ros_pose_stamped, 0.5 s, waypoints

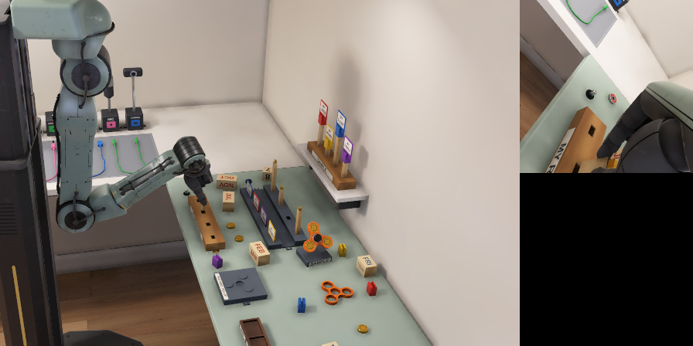R 376 152 857, 32 3 -95, -8 100 0, 2, tips 19 40 148, 22 69 150, 8 54 75, -14 52 68. Base. Camera 259 -1563 1945, 14 85 -50, 99 -13 6
pose: {position: {x: 0.3765, y: 0.1525, z: 0.8569}, orientation: {x: -0.038, y: 0.986, z: 0.007, w: 0.165}}
gripper: {position: 0.0022}
thumb: {thumb_x: 0.0191, thumb_y: 0.0402, thumb_z: 0.1480}
index: {index_x: 0.0215, index_y: 0.0691, index_z: 0.1497}
middle: {middle_x: 0.0084, middle_y: 0.0539, middle_z: 0.0753}
ring: {ring_x: -0.0135, ring_y: 0.0522, ring_z: 0.0677}
base: {forward: 0.0000, left: 0.0000, turn_left: 0.000}

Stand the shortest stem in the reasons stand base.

pose: {position: {x: 0.3762, y: 0.1505, z: 0.8509}, orientation: {x: -0.038, y: 0.986, z: 0.007, w: 0.164}}
gripper: {position: 0.0000}
thumb: {thumb_x: 0.0231, thumb_y: 0.0602, thumb_z: 0.1410}
index: {index_x: 0.0247, index_y: 0.0494, index_z: 0.1419}
middle: {middle_x: 0.0083, middle_y: 0.0539, middle_z: 0.0751}
ring: {ring_x: -0.0135, ring_y: 0.0523, ring_z: 0.0677}
base: {forward: 0.0002, left: 0.0000, turn_left: 0.000}
